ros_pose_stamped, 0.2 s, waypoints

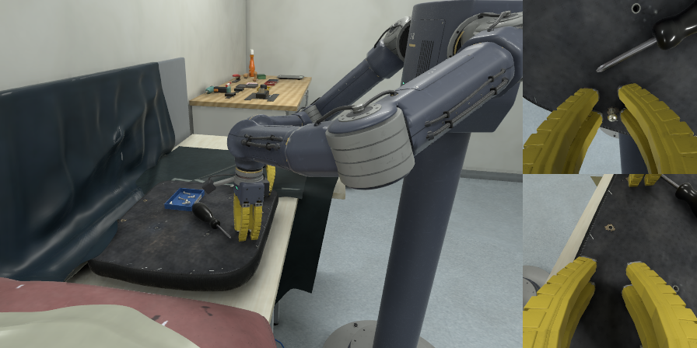R 522 3 95, 1 77 -64, 100 1 2, 31. L 559 210 84, 5 1 -100, 24 -97 0, 20. Camera 548 957 563, -3 -92 -39, -100 3 1
right_pose: {position: {x: 0.5215, y: 0.0029, z: 0.0951}, orientation: {x: -0.633, y: -0.647, z: -0.307, w: 0.294}}
right_gripper: {position: 0.0308}
left_pose: {position: {x: 0.5587, y: 0.2103, z: 0.0840}, orientation: {x: -0.992, y: -0.122, z: -0.026, w: 0.004}}
left_gripper: {position: 0.0200}

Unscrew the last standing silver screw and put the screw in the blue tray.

right_pose: {position: {x: 0.5207, y: 0.0029, z: 0.0894}, orientation: {x: -0.636, y: -0.645, z: -0.303, w: 0.296}}
right_gripper: {position: 0.0299}
left_pose: {position: {x: 0.5589, y: 0.2024, z: 0.0842}, orientation: {x: -0.990, y: 0.136, z: -0.026, w: -0.002}}
left_gripper: {position: 0.0191}
